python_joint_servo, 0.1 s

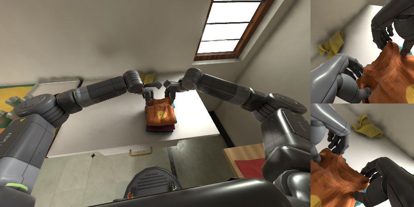R joints 70 49 -72 109 59 -69 53, 489 -155 913, -15 13 -98, 98 18 -13, 32, tips 15 23 125, 21 72 125, 5 68 126, -14 72 122, -28 73 110. L joints 79 20 -83 94 57 -69 59, 494 -41 912, -17 -10 -98, -93 35 13, 33, tips 15 -23 124, 21 -72 125, 4 -72 125, -13 -68 122, -29 -72 110. Torso joints 296. Base. Head -8 48. Camera 89 -12 1382, 63 -9 -77, -14 -99 0
right.servo_j([1.223, 0.847, -1.265, 1.896, 1.033, -1.211, 0.917])
right.gripper.move(0.032)
right.move_thumb(0.015, 0.023, 0.125)
right.move_index(0.021, 0.072, 0.125)
right.move_middle(0.005, 0.068, 0.126)
right.move_ring(-0.014, 0.072, 0.122)
right.move_little(-0.028, 0.073, 0.110)
left.servo_j([1.374, 0.341, -1.454, 1.639, 1.003, -1.209, 1.038])
left.gripper.move(0.033)
left.move_thumb(0.015, -0.023, 0.124)
left.move_index(0.021, -0.072, 0.125)
left.move_middle(0.004, -0.072, 0.125)
left.move_ring(-0.013, -0.068, 0.122)
left.move_little(-0.029, -0.072, 0.110)
torso.move(0.296)
base.move(0.000, 0.000, 0.000)
head.move(-0.140, 0.837)

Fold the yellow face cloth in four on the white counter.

right.servo_j([1.224, 0.839, -1.265, 1.882, 1.034, -1.210, 0.911])
right.gripper.move(0.042)
right.move_thumb(0.015, 0.019, 0.125)
right.move_index(0.021, 0.075, 0.125)
right.move_middle(0.004, 0.075, 0.126)
right.move_ring(-0.012, 0.075, 0.122)
right.move_little(-0.028, 0.077, 0.109)
left.servo_j([1.382, 0.337, -1.465, 1.630, 1.002, -1.197, 1.039])
left.gripper.move(0.042)
left.move_thumb(0.015, -0.019, 0.124)
left.move_index(0.021, -0.075, 0.125)
left.move_middle(0.004, -0.075, 0.125)
left.move_ring(-0.012, -0.075, 0.121)
left.move_little(-0.027, -0.076, 0.110)
torso.move(0.297)
